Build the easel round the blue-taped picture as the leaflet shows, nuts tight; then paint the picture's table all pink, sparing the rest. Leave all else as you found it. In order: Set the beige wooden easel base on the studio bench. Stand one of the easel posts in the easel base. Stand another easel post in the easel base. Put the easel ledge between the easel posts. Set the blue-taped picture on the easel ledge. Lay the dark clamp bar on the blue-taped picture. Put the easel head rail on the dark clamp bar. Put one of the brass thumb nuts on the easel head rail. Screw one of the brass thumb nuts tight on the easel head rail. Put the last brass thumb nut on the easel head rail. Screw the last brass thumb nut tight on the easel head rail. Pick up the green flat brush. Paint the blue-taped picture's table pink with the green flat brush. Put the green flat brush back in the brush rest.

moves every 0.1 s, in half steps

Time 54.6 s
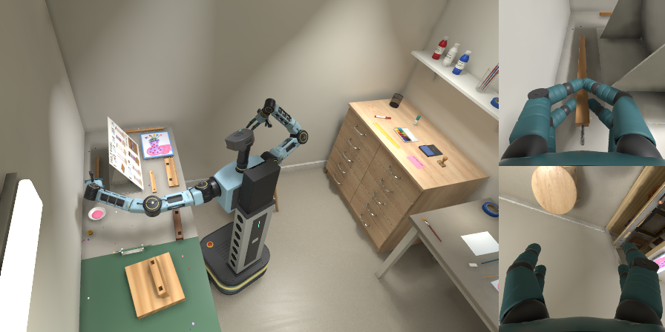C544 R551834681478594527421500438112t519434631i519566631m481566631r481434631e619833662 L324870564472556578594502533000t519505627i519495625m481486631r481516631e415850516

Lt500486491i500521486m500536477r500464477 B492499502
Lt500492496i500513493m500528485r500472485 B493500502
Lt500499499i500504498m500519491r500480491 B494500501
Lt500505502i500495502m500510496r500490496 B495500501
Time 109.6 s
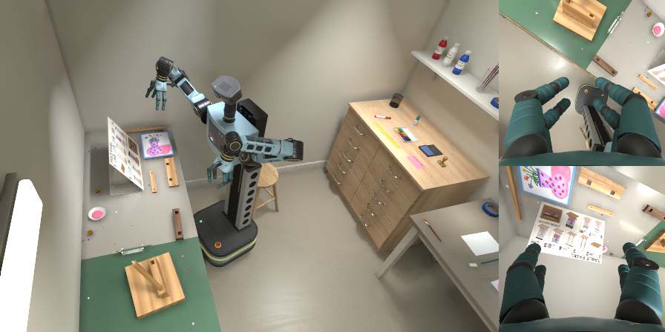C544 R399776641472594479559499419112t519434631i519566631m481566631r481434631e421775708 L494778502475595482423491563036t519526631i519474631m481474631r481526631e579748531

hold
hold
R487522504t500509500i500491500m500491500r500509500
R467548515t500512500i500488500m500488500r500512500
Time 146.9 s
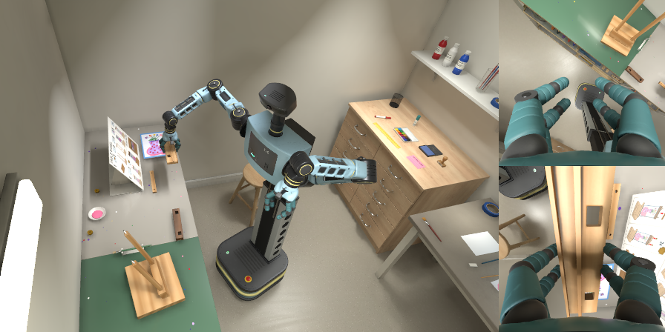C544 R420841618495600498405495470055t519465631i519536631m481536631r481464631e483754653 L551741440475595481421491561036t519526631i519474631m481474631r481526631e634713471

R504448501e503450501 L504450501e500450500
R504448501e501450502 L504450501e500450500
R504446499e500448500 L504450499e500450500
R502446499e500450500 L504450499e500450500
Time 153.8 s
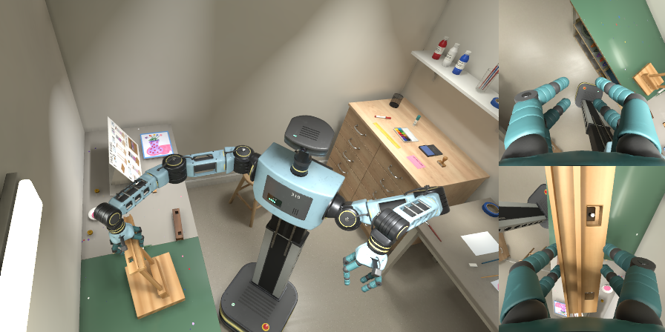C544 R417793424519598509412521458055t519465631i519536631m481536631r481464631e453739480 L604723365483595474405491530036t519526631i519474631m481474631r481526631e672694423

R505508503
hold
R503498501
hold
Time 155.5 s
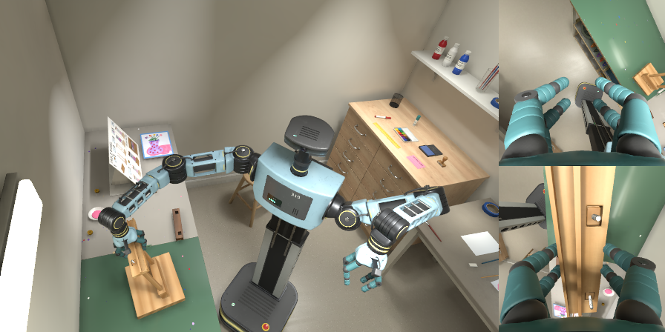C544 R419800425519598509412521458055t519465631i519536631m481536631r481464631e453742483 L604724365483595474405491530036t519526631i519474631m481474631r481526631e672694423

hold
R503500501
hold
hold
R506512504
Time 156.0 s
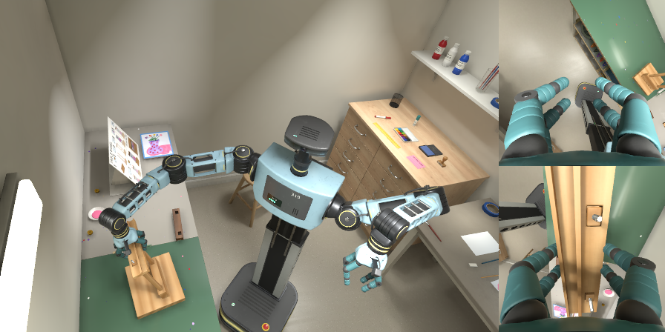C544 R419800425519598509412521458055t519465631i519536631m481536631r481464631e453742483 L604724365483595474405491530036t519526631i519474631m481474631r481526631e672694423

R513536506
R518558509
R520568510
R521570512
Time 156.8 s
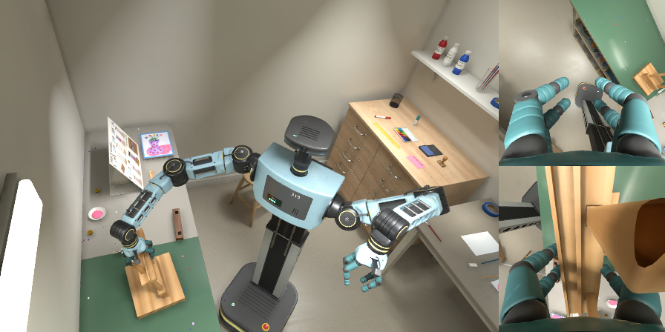C544 R424822428519598509412521458055t519465631i519536631m481536631r481464631e453751486 L604724365483595474405491530036t519526631i519474631m481474631r481526631e672694423

R520568510
R520570510
R521570512
R521570512
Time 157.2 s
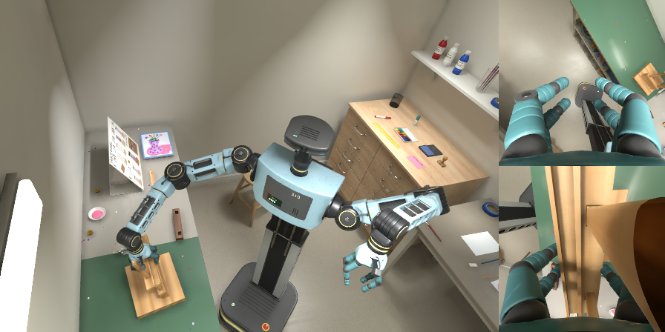C544 R428836429519598510412521458055t519465631i519536631m481536631r481464631e455756486 L604724365483595474405491530036t519526631i519474631m481474631r481526631e672694423

R520570510
R520570510
R520570510
R520570510
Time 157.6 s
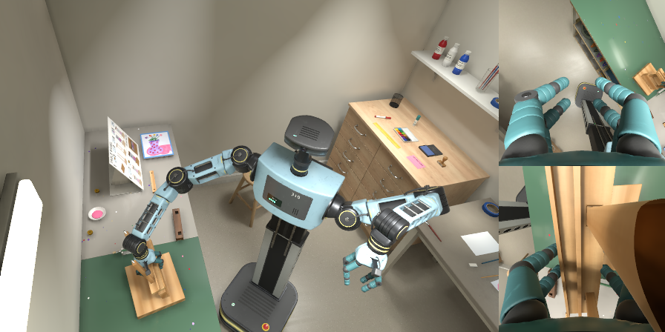C544 R431849431519598509412521458055t519465631i519536631m481536631r481464631e457762485 L604724365483595474405491530036t519526631i519474631m481474631r481526631e672694423

R520570510
R522568510
R522568510
R518558509500500500500
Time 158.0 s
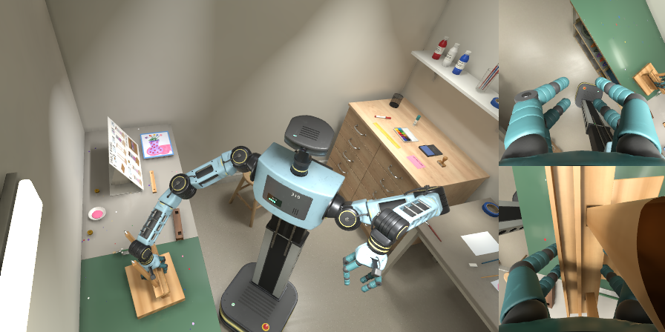C544 R434862433519598509412521458055t519465631i519536631m481536631r481464631e461768482 L604723365483595474405491530036t519526631i519474631m481474631r481526631e672694423

R513538506
R508520504
R505510503
R505508503
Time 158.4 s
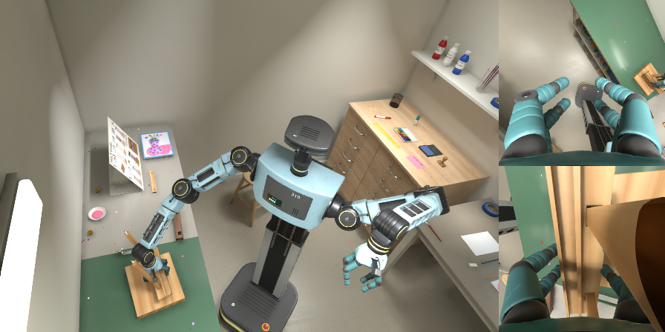C544 R436868433520598510412522457055t519465631i519536631m481536631r481464631e463771479 L604724365483595474405491530036t519526631i519474631m481474631r481526631e672694423

R505508503
R505506503
hold
R503500501
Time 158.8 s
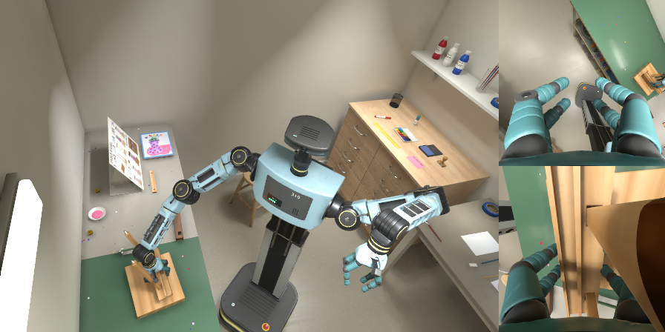C544 R436869434519598510412522457055t519465631i519536631m481536631r481464631e464772479 L604724365483595474405491530036t519526631i519474631m481474631r481526631e672694423

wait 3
Rt500515498i500476495m500476495r500524495
Rt500501500i500501500m500501500r500501500
Rt500498500i500502500m500502500r500498500
Rt500496500i500504500m500504500r500496500
Rt500490500i500508500m500508500r500490500
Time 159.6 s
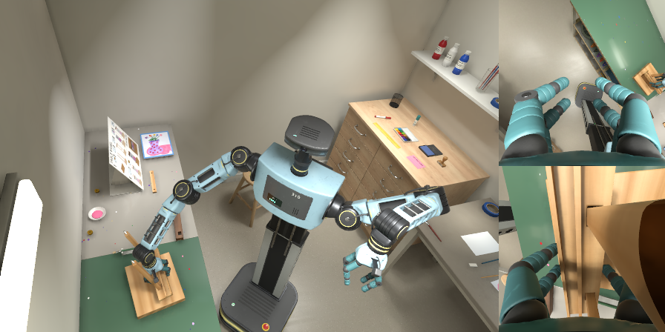C544 R436869433519598509412521458061t519462631i519539631m481539631r481462631e464772479 L604724365483595474405491530036t519526631i519474631m481474631r481526631e672694423

Rt500490500i500509500m500509500r500490500
Rt500494500i500506500m500506500r500494500
Ri500502500
hold
hold
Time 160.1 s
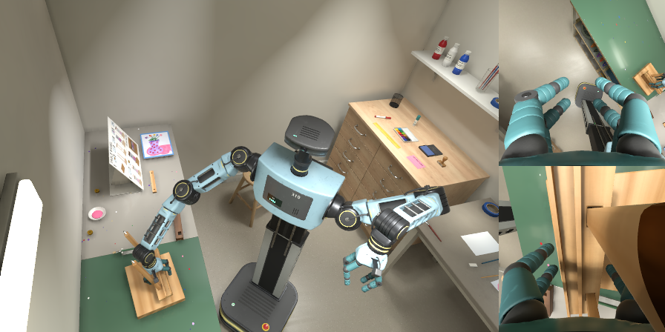C544 R436869433519598509412522458077t519453631i519546631m481546631r481454631e464772479 L604724365483595474405491530036t519526631i519474631m481474631r481526631e672694423

R498486501
R493466498
R501442502
R521424512
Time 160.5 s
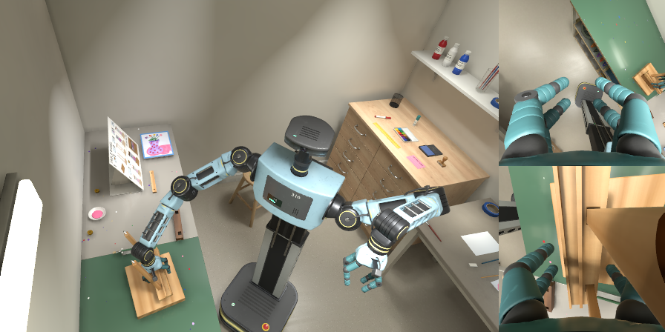C544 R436863433519598509412521458077t519453631i519546631m481546631r481454631e462770482 L604724365483595474405491530036t519526631i519474631m481474631r481526631e672694423

R544418526
R564418534
R564430536
R555446528
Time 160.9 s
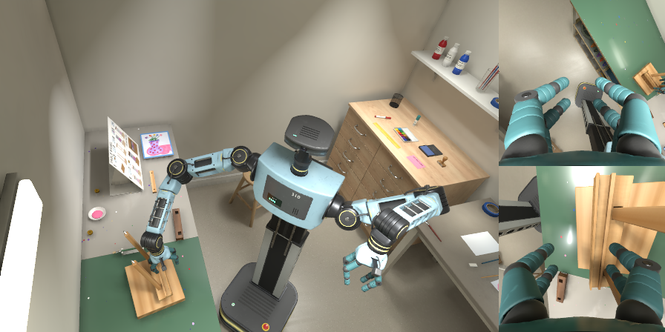C544 R446849438518598509412520457077t519453631i519546631m481546631r481454631e455761497 L604723365483595474405491530036t519526631i519474631m481474631r481526631e672694423

R538464519
hold
hold
R503498501
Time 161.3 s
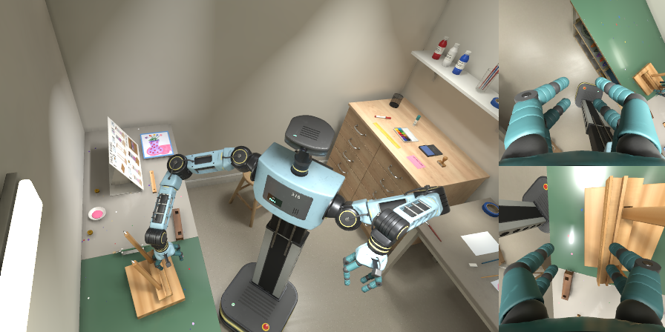C544 R449846440519598509412521458077t519453631i519546631m481546631r481454631e455759502 L604724365483595474405491530036t519526631i519474631m481474631r481526631e672694423

hold
hold
hold
R520486508t500506500i500495500m500495500r500506500
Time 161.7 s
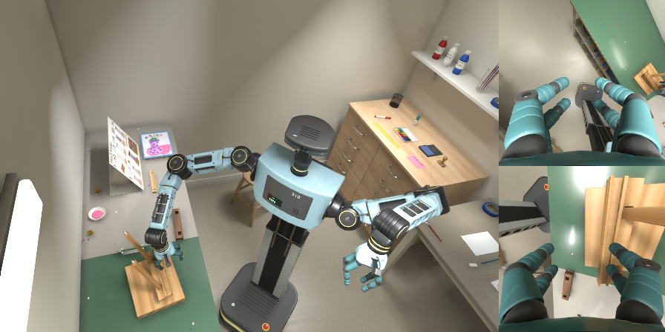C544 R449846440519598509412522458076t519454631i519546631m481546631r481454631e455759502 L604724365483595474405491530036t519526631i519474631m481474631r481526631e672694423

R538470513t500503500i500496500m500496500r500504500
R559452521t500513500i500480499m500480499r500520499
R574442526t500505500i500496500m500496500r500505500
R583436530t500505500i500495500m500495500r500504500
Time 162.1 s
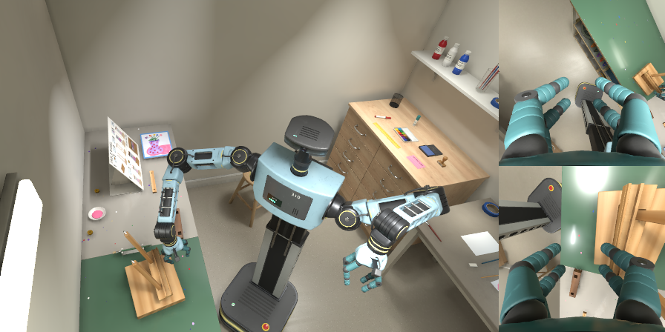C544 R460837443519598509412521457056t519463631i519535631m481535631r481466631e454755508 L604724365483595474405491530036t519526631i519474631m481474631r481526631e672694423

R586434531t500501500
R588432530
R585432529
R585434529
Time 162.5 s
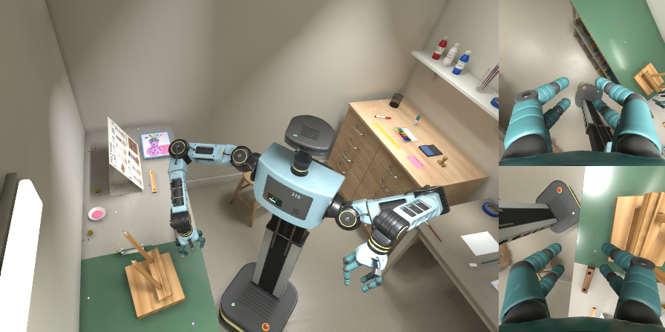C544 R475825448518598509412520457055t519464631i519536631m481536631r481464631e454750515 L604724365483595474405491530036t519526631i519474631m481474631r481526631e672694423

R583436530
R571448525
R552460519
R529478512
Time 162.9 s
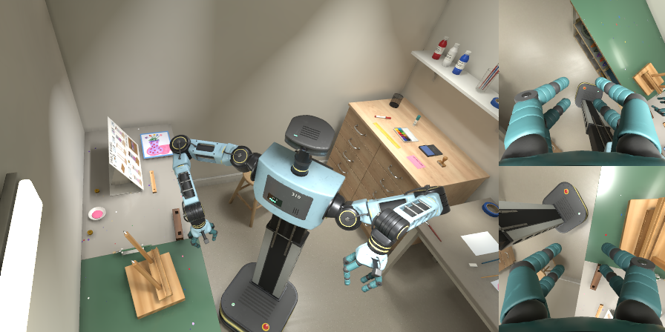C544 R486817452519598509412521457055t519464631i519536631m481536631r481464631e454747519 L604724365483595474405491530036t519526631i519474631m481474631r481526631e672694423

R513490506
hold
hold
hold
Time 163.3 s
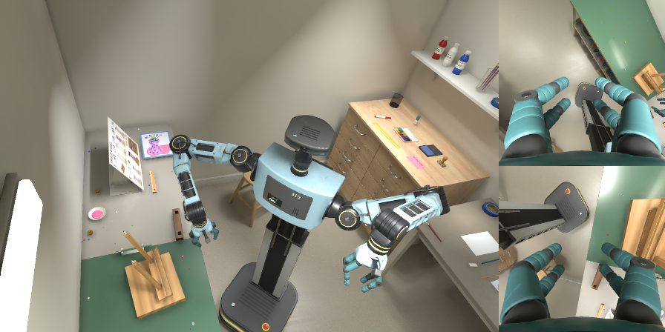C544 R487816452519598510412521458055t519464631i519536631m481536631r481464631e455746519 L604724365483595474405491530036t519526631i519474631m481474631r481526631e672694423

hold
B498494496
B494484488
B489473479
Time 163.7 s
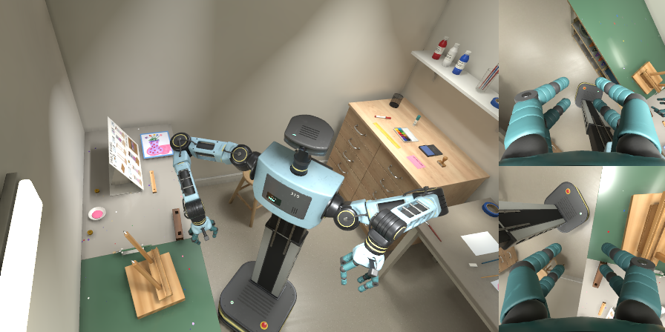C544 R485816457519598510411521460055t519464631i519536631m481536631r481464631e453746523 L600724366482595475406491532036t519526631i519474631m481474631r481526631e669694424

B485464471
B482455465
B479448460
B476444456
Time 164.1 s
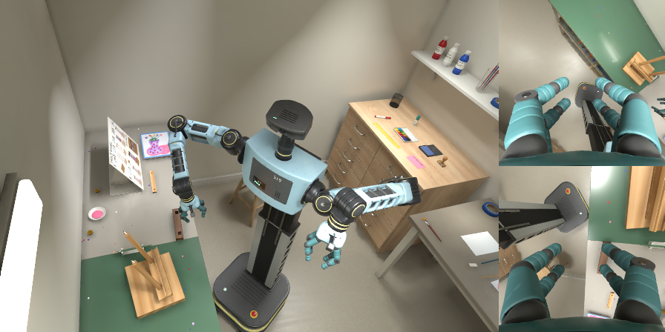C544 R469816487520598507407522470055t519464631i519536631m481536631r481464631e447746552 L574723385480595477410491542036t519526631i519474631m481474631r481526631e652694432

B475442454
B475442454
B476444456
B478448459
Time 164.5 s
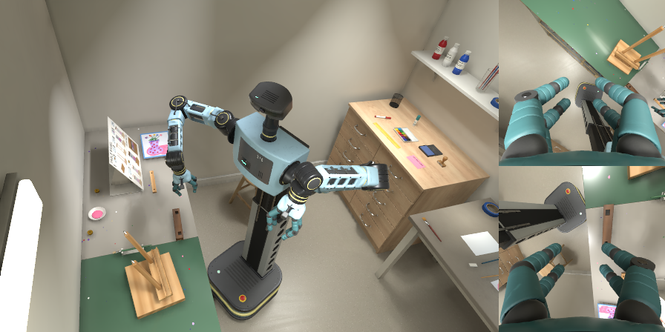C544 R457816524521598504404522482055t519464631i519536631m481536631r481464631e443746592 L546723409477595479416491554036t519526631i519474631m481474631r481526631e630694445

R504498499 B481454464
B484462471
B489472478
B493483486
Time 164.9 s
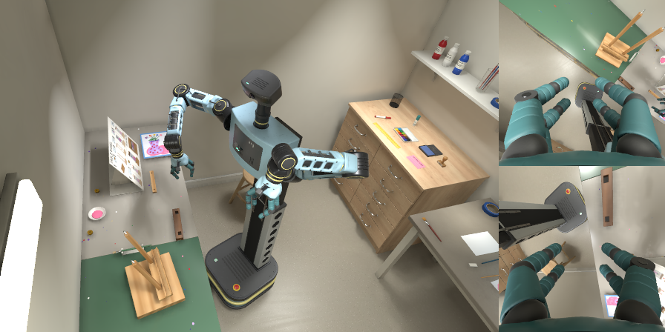C544 R451816548522598502403522490055t519464631i519536631m481536631r481464631e443747618 L531723426476595481421492561036t519526631i519474631m481474631r481526631e616694455

B497492494
B500493496
B501486491
B500476484
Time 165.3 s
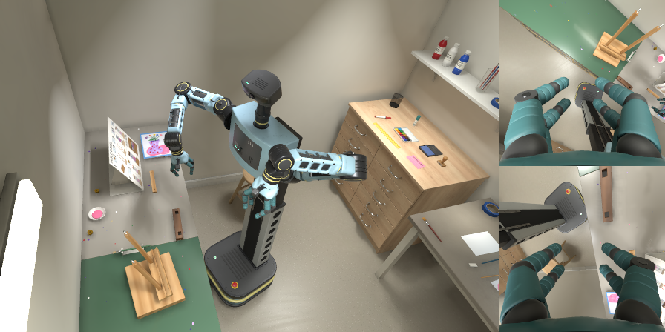C544 R450815551521598503403521493055t519464631i519536631m481536631r481464631e443747625 L528724426475595483422491562036t519526631i519474631m481474631r481526631e611694458

B499466477
B498457472
B498450467
B498445464
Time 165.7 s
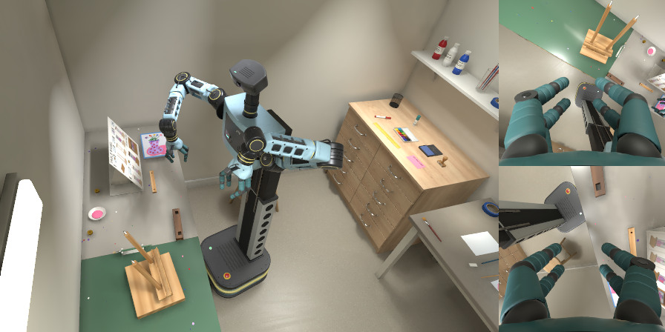C544 R439816578522598500402522501055t519464631i519536631m481536631r481464631e440746648 L505723448474595484428492569036t519526631i519474631m481474631r481526631e594694468

B497442462
B497440461
B497440460
B498442461
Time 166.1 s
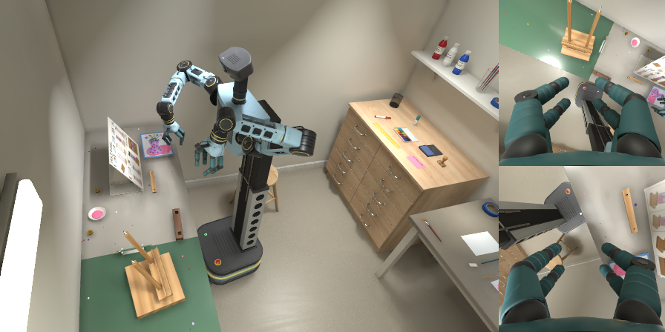C544 R430816611521598498403521513055t519464631i519536631m481536631r481464631e439746681 L480724474472595488437491577036t519526631i519474631m481474631r481526631e571694484

B498445464
B498450468
B498457472
B499466477
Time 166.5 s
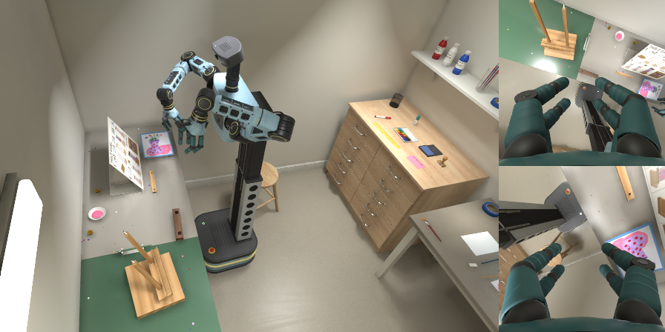C544 R425816640521598495405522522055t519464631i519536631m481536631r481464631e441746709 L462723499471595490444492583036t519526631i519474631m481474631r481526631e553694499

B499475483
B500484490
hold
hold
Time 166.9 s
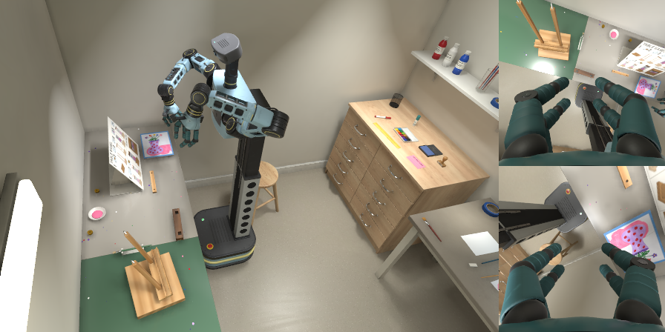C544 R424816647521598495405522524055t519464631i519536631m481536631r481464631e442747718 L458723505471595491446492584036t519526631i519474631m481474631r481526631e547694505

hold
hold
hold
hold
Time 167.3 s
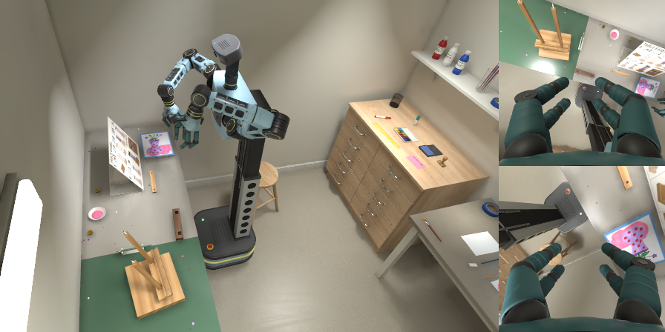C544 R424816646521598495405521524055t519464631i519536631m481536631r481464631e442746718 L458724504471595491446491584036t519526631i519474631m481474631r481526631e547694505

hold
hold
hold
hold
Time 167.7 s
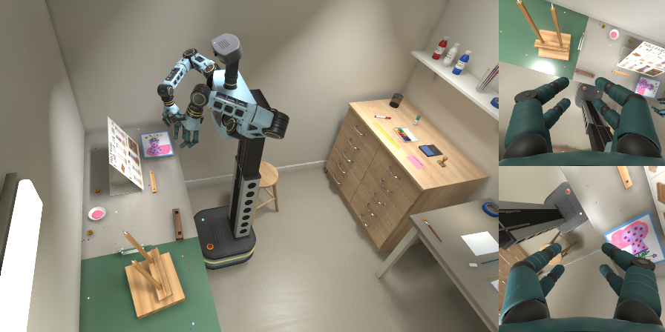C544 R424816646521598495405522524055t519464631i519536631m481536631r481464631e442746718 L458724504471595491446491584036t519526631i519474631m481474631r481526631e547694505

hold
hold
hold
R503508501e500508500 L503508501e500508500
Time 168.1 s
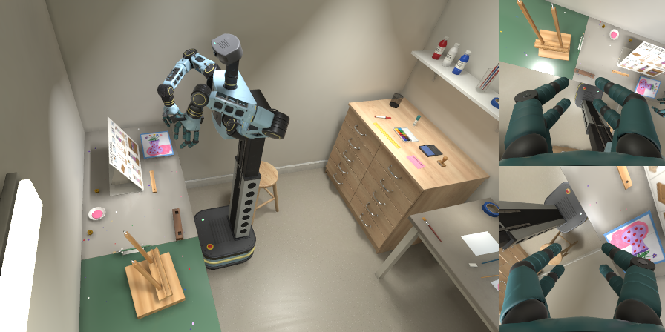C544 R424816646521598495405521524055t519464631i519536631m481536631r481464631e442746718 L458724504471595491446491584036t519526631i519474631m481474631r481526631e547694505

R503520501e500522500 L503520501e500520500
R502536499e500536500 L503536501e500536500
R502548499e500546500 L503548501e499548498
R502562499e497554499 L503562501e501556497
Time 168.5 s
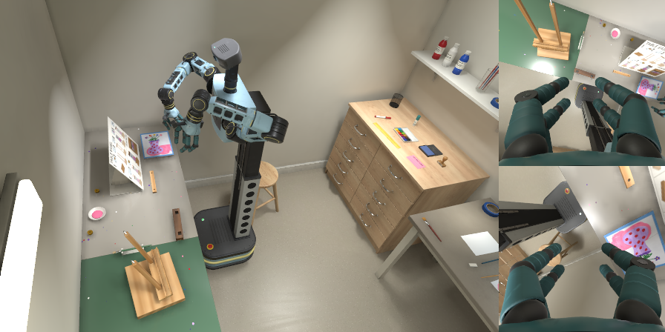C544 R424823646521598495405522524055t519464631i519536631m481536631r481464631e442752718 L458731504471595491446491584036t519526631i519474631m481474631r481526631e547699505

R503562501e499556498 L504562501e501556497
R503554501e500552500 L504554501e502552499
R503546501e500548500 L504546501e500548500
R503546501e500548500 L503546501e498548501
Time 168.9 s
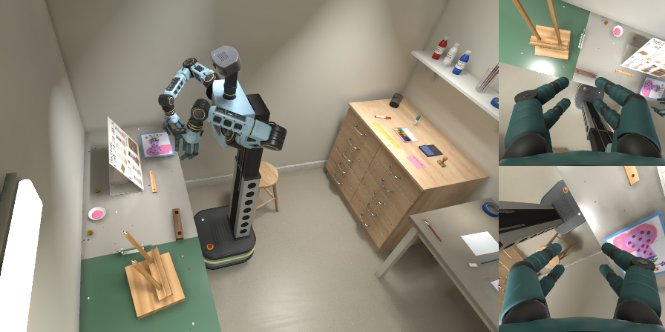C544 R424833646521598495405522524055t519464631i519536631m481536631r481464631e442761718 L458741504471595491446491584036t519526631i519474631m481474631r481526631e548709505

R503548501e500550500 L503548501e498548501
R503548501e500550500 L502548499e498548501
R502548499e500550500 L502548499e500550500
R503548501e500550500 L503548501e500550500
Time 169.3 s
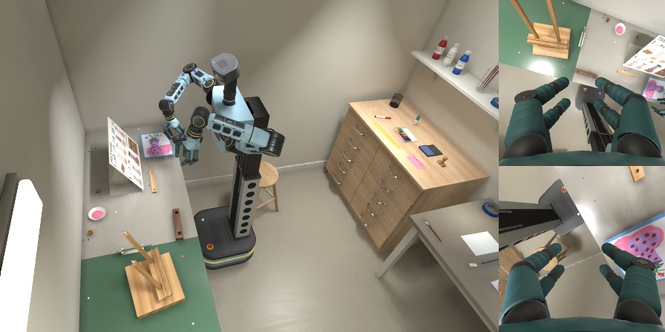C544 R424842646521598495405522524055t519464631i519536631m481536631r481464631e442770718 L458750504471595491446491584036t519526631i519474631m481474631r481526631e547718505

R503548501e500550500 L503548501e500550500
R503548501e500550500 L504548501e500550500
R502544499e500548500 L503542501e499548503
R500532500e501542502 L503532501e497540503
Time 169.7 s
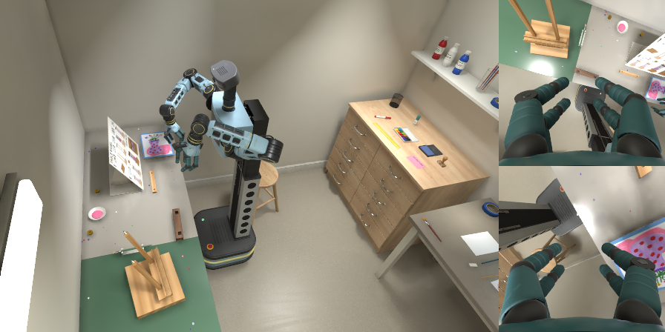C544 R424850646521598495405522524055t519464631i519536631m481536631r481464631e442779718 L458758504470595491446491584036t519526631i519474631m481474631r481526631e547727505

hold
hold
hold
hold
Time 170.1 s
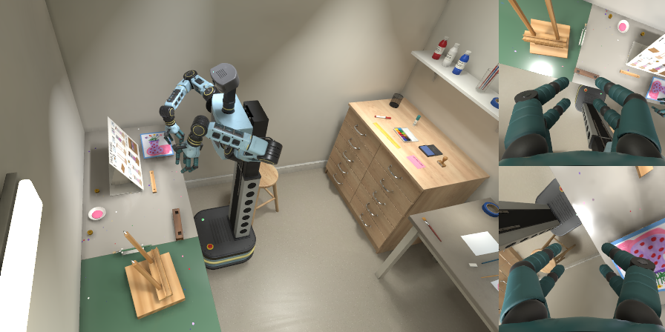C544 R424851646521598495405521524055t519464631i519536631m481536631r481464631e442782718 L458759504471595491446491584036t519526631i519474631m481474631r481526631e547730505

hold
hold
R488510523500506500500
R471520545500512500500
R452530572498524501500
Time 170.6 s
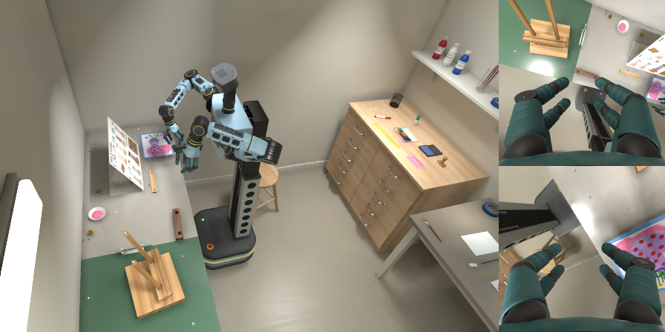C544 R422853649521598494406522527055t519464631i519536631m481536631r481464631e443781719 L458759504471595491446491584036t519526631i519474631m481474631r481526631e547730505

R439534589499534503500
R427534599499546503500
R424530603498554501500
R421526599496562499500
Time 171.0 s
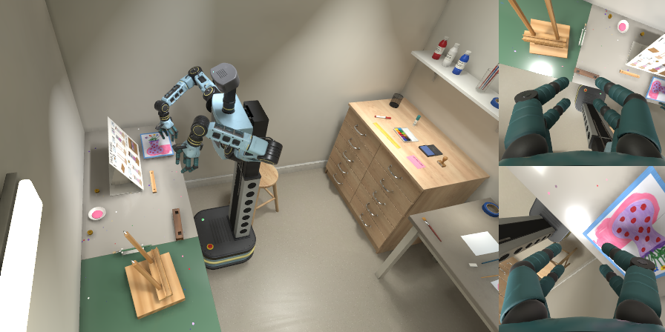C544 R410859666519597488416522549055t519464631i519536631m481536631r481464631e449777723 L458759504471595491446491584036t519526631i519474631m481474631r481526631e547730505

R422522597496564499500
R422522597495564497500
R421524599495560497500
R421528599494554496500
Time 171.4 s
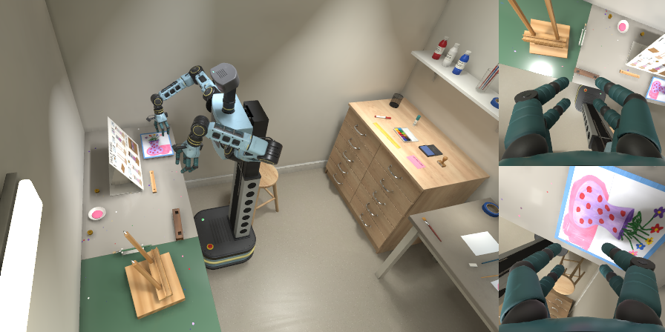C544 R395864683514596478442526577055t519464631i519536631m481536631r481464631e450777723 L458759504471595491446491584036t519526631i519474631m481474631r481526631e547730505

R423530599496546495500
R425534600497538497500
R428536597499530498500
R442534580499522498500
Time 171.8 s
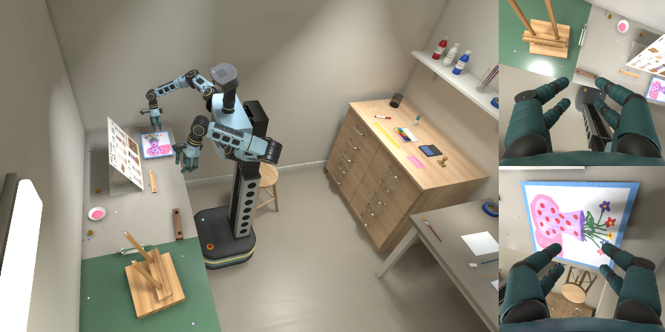C544 R381870701511595471464531588055t519464631i519536631m481536631r481464631e444783719 L458759504470595491446491584036t519526631i519474631m481474631r481526631e547730505

R458526558500514500500
R476514531
hold
R498500501503500501500
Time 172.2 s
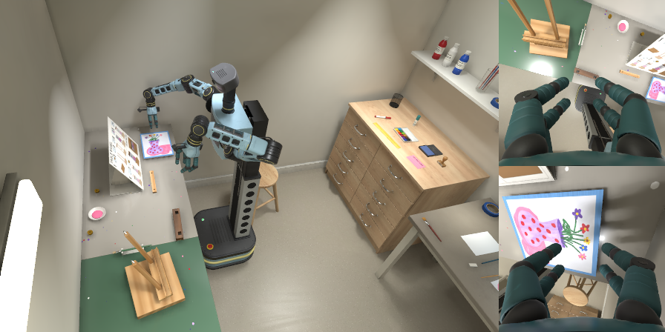C544 R375873709510595470470532590055t519464631i519536631m481536631r481464631e439788715 L458759504471595491446491584036t519526631i519474631m481474631r481526631e547730505

hold
hold
R501512497
R503526497
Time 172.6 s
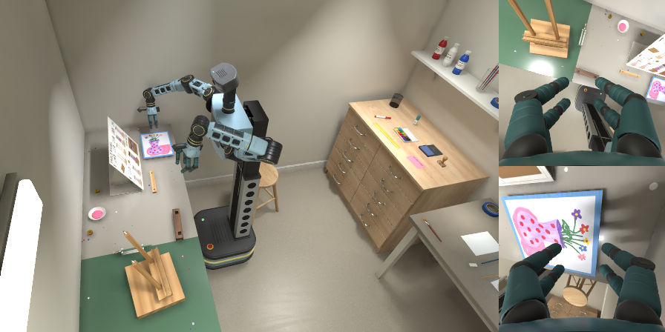C544 R375874709510595471470531590055t519464631i519536631m481536631r481464631e438789714 L458759504471595491446491584036t519526631i519474631m481474631r481526631e547730505

R503542497
R503550497e482524476
R503558497
R502558499
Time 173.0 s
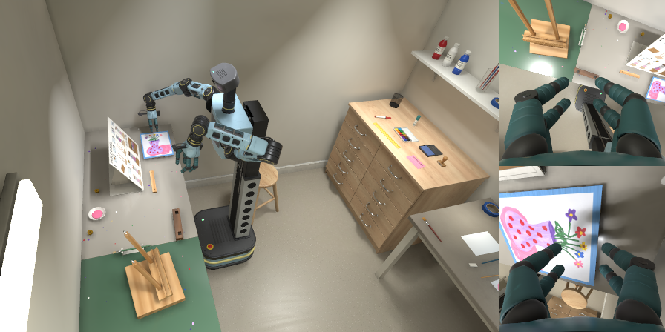C544 R375882709510595470470531590055t519464631i519536631m481536631r481464631e436793710 L458759504471595491446491584036t519526631i519474631m481474631r481526631e547730505

R502548499
R503534497
R506518485500502500500
R510506474496502499500
